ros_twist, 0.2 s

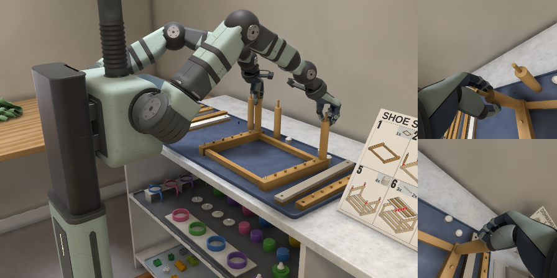R 638 -261 157, 0 1 -100, 94 -33 0, 0, tips 21 39 100, 19 46 104, 5 47 103, -8 36 47. L 639 61 157, 1 0 -100, -85 -53 0, 30, tips 12 -18 104, 20 -60 106, 5 -60 105, -8 -34 55. Base. Camera -428 -1072 634, 55 75 -38, 80 -60 -2

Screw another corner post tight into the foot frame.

right_twist: {linear: {x: 0.000, y: 0.000, z: 0.000}, angular: {x: 0.00, y: 0.00, z: 0.00}}
right_gripper: {position: 0.000}
right_thumb: {thumb_x: -0.004, thumb_y: -0.031, thumb_z: 0.013}
right_index: {index_x: 0.002, index_y: 0.012, index_z: 0.009}
right_middle: {middle_x: -0.001, middle_y: 0.012, middle_z: 0.008}
right_ring: {ring_x: 0.000, ring_y: 0.000, ring_z: 0.000}
left_twist: {linear: {x: 0.000, y: 0.000, z: 0.000}, angular: {x: 0.00, y: 0.00, z: 0.05}}
left_gripper: {position: 0.029}
left_thumb: {thumb_x: 0.000, thumb_y: 0.000, thumb_z: 0.000}
left_index: {index_x: 0.000, index_y: 0.000, index_z: 0.000}
left_middle: {middle_x: 0.000, middle_y: 0.000, middle_z: 0.000}
left_ring: {ring_x: 0.000, ring_y: 0.000, ring_z: 0.000}
cmd_vel: {linear: {x: 0.000, y: 0.000}, angular: {z: 0.00}}
